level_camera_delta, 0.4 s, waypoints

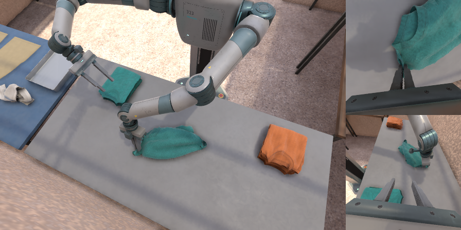R -379 749 511, 56 76 -34, -51 -1 -86, 60. L -246 951 232, -1 92 -39, 89 -17 -42, 6. Base. Camera 979, -5 91 40, 100 6 0

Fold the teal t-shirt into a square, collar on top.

R500500500 L501465500500500500501 B500500500
